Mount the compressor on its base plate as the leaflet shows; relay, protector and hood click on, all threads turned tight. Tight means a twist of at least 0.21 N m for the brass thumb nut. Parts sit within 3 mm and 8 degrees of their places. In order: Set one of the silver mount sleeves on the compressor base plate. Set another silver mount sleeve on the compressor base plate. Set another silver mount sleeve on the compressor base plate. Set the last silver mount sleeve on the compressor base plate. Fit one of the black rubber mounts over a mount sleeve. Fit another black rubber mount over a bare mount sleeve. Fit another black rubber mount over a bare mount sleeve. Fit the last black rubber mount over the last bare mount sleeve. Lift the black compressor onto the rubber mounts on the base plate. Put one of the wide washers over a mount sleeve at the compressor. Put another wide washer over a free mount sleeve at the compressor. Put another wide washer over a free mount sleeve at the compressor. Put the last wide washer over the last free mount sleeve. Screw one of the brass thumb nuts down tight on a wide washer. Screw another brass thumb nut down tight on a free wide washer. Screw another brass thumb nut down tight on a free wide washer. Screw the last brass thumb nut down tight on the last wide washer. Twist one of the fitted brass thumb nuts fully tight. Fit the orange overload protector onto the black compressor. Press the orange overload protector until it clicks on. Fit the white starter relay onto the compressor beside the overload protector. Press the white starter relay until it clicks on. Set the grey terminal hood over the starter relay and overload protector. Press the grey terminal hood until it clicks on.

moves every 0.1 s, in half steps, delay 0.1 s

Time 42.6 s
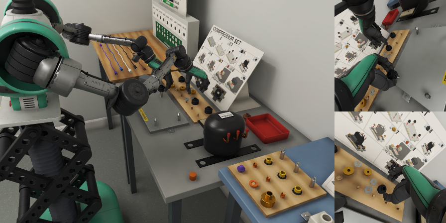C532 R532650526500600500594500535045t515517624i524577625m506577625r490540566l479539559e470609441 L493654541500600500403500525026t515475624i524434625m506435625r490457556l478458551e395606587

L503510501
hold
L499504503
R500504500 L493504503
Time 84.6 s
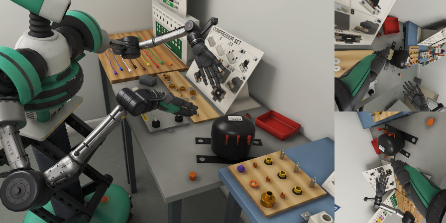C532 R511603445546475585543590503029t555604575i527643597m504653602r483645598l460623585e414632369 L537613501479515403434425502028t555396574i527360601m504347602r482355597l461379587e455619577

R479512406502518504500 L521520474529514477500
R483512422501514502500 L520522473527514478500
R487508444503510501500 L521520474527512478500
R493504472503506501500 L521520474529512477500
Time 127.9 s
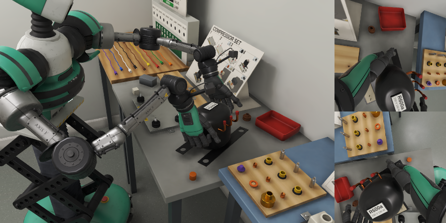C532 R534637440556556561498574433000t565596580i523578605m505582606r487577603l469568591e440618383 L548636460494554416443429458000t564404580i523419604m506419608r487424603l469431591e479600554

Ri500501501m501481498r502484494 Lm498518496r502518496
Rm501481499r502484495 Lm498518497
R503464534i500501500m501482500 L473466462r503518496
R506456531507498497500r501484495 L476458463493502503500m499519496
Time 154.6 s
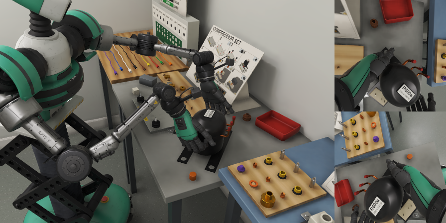C532 R532644443565553553501570429000t565596580i524581604m504591613r486583607l469568591e433637399 L542644466482556419444427462000t564404580i524418605m504409613r486418607l469431591e476607556

R487456533m501480496r502486497 L465458479i499508499m501520496r502507498
R481452534m501478495r503483496 L458456482i500508499m501522495r502508498
R475450536m501475494r503481495 L456456486i500509499m502524494r502507499
R475448536m501474493r504479495 L455456488m502525493r501507499
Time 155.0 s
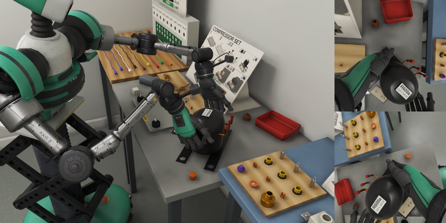C532 R530642444565554553500570429000t565596580i524581604m504594614r484588608l469568591e433637399 L540640466481556419444426462000t564404580i523419604m504406615r486419605l469431591e476606558

R475450536m501473492r504477494 L455458488m502527492r501507500e494486516
R476448538m500472491r504476492 L456458488i500505501m501527491
R478450537m500472491r504474490 L458460487m501528489r501507500
R479452535m500472491r504474489 L459460484i500502502m500529488
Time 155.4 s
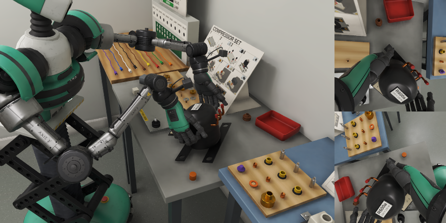C532 R525638446565554553500570429000t565596580i524581604m505591612r484587609l469568591e433638399 L535636469481556419444426462000t564404580i523423603m505407615r487421605l469431591e474604563

R484458532m500473492r504474489 L462464481
R488464530r504475489 L466468476i499500503m500530488
R492468530 L472472474i499499503r502508501
Rm499482496 Li499498503r502509502
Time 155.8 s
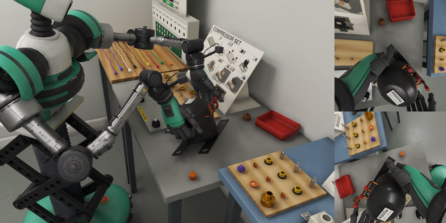C532 R522635448566553554501570429000t565596580i524581604m505581608r486580605l469568591e432638399 L532634471481556419444426462000t564404580i523424603m505408615r486420604l469431591e472603566

Rm499483497
Rm500485498 Li500498503
Rm500486499 Li500498502r502509503
R501478526m500486500r502481493 L479480470r502510503
R505484524m500487501r502481493 L481486469
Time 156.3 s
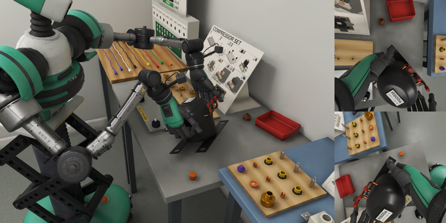C532 R521635448565553554501570429000t565596580i524581604m505579607r487578604l469568591e432638399 L531634471481556420444426462000t564404580i523420606m505408615r486420604l469431591e472603566

R509492524m500488502 L486494467m500529487r502510504
R514496524m500489503r502481493 L491498467i500500499
R519496526m500490504r502480493 L495502467i500500498m500527487
R521496530e513492509 L498504468m500526487r501504505
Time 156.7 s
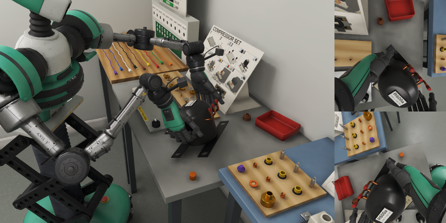C532 R523638446566553553501570429000t565596580i524581604m505581608r487579606l469568591e431639398 L532637470480556420444427462000t564404580i523420606m505412614r488425604l469431591e472604564

R522494532m500489503 L501504469r500501505
R520496533m499488502r501477490 L499506470r500498506
R516500532m499489502 L496508473r499496506
R511504532 L494510478494500501500r499494507
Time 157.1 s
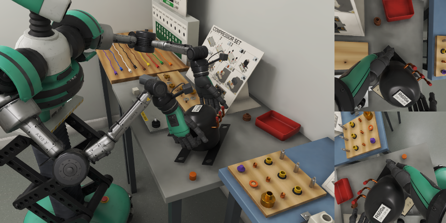C532 R527642443566553553501570428000t565596580i524581604m506583611r488580607l469568591e431638397 L536640468480556420443427463000t564404580i523420605m506415612r488429603l469431591e474606561

R508506531507498497500r500478490 L493512486m499522489r499494506
R503508530 L493510495496498500500r499494504
R498502523505498497500m499488500 L495502504m499521489r499497500
R493500519m499491501 L501500515499498498500m499519492r500499497
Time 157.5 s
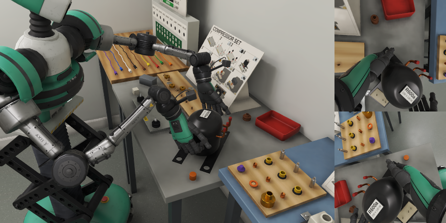C532 R529646441566553553501570428000t565596580i524581604m506582611r488575605l469568591e430639396 L538646466480555419444426463000t564404580i523420605m506418610r487422610l469431591e474608559

R491498513m498493501r501487493 L506496522m499515493r500501496
R490494507m498495501r500490494 L508492525m500510495
R492492506m498497501 L503496521m500493504
Rm499498500r500495496 Lm500486507
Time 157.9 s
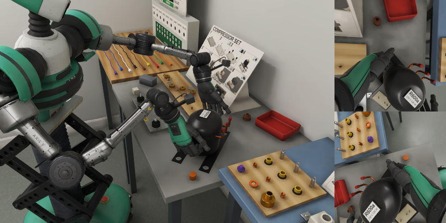C532 R527648441566553554503570429000t565596580i524581604m505579612r488568603l469568591e428640396 L539646470481555419444426463000t564404580i523420605m505436602r487422606l469431591e473608561

Rm499499500r500497498 Lm500485507
Rm500501500r500499499 Lm500489503
R498492505m500501500r500501500
R498492501500508500500m500502500 L501498497500498500500m500497500
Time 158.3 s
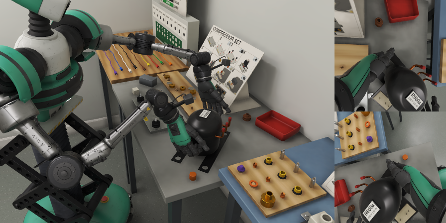C532 R527648441566552555503571429000t565596580i524581604m504580612r487568602l469568591e428640395 L540646471481555419444426463000t564404580i523420605m505418611r487422606l469431591e473608561

R498496496500518500500m501502499r500502501 L505498491500494500500
R497498493500524500500m501503499r500504501 L505500487500490500500
R496502491501524502500m501503499r500507502 L505500487500490500500
R497500495501516502500r500507502 L501498488
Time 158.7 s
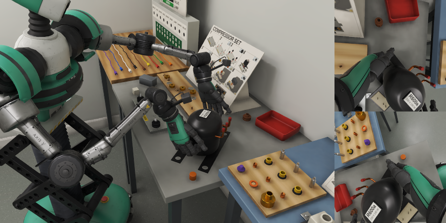C532 R527647440571552548496571430000t565596580i524581604m505582611r487571603l469568591e428641397 L540647469484555418445426461000t564404580i523420605m505417611r487422606l469431591e474609560

R501500502 L500498491500496500500
R505498511 L495498489
R508498516e512492506 L490498485
R508496516 L490496485
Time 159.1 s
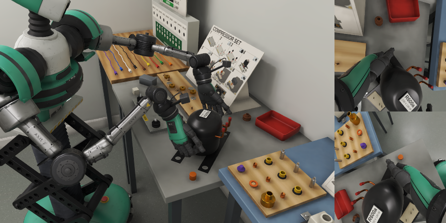C532 R527648440574552543490571430000t565596580i524581604m505584611r487578605l469568591e429641399 L541647467487555417447426459000t564404580i523420605m505417611r487422606l469431591e474609558

R506496513501500497500 L491496486498502501500
R503496512r499500501 L489496487
R505494515504500498500 L488496484496502502500m500502501
R506494517505500497500r499498502 L487496482
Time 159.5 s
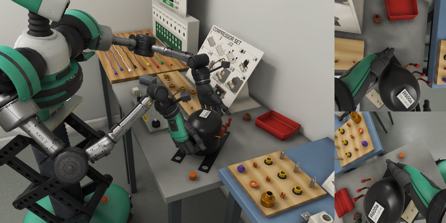C532 R528647442574552542490571430000t565596580i524581604m505585611r487580605l469568591e430640400 L539646465487555418447426459000t564404580i523420605m505413610r487421606l469431591e475609558

R505494520m500497501r499496502 L485496478495500503500m500505502
R505496520 Lm500506502
Rm500495500r500493502 Lm500508502r501503500
Rm500493500 Li500502500m500509502r501504500
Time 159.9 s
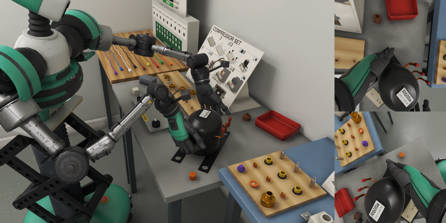C532 R528647443574552542490571430000t565596580i524581604m505588611r487583605l469568591e431640400 L539646465488555417447426459000t564404580i523418605m505411610r486419606l469431591e475609558

Rr500491502 Lm500510502
Rm499492500 Lm499511502r500505500
R507490519r499490502 L487490477i500502500m499511502
R508480521m499491499r499490501 L486482476m499512502r500505499e506492495
R509474523r500489501 L485476474494504501500i499502500m499514501
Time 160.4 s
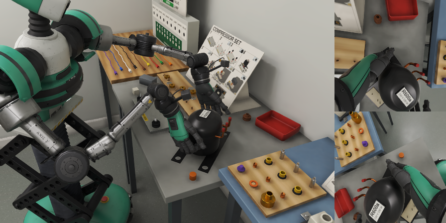C532 R528646442574553542489570430000t565596580i524581604m505587612r486583606l469568591e431640400 L539645465488556418447426458000t564404580i523419605m505410612r486420606l469431591e475609558

R509468523m500490498r501487499 L487472473m500516499r501505499
R509454523r502485498 L486458471494502501500m500518498r501506499
R509440524m500488498r502483497 L486440471494502501500m501520497
R514436520m500485497r502481496 L492438469i500503500m500522496r502511497
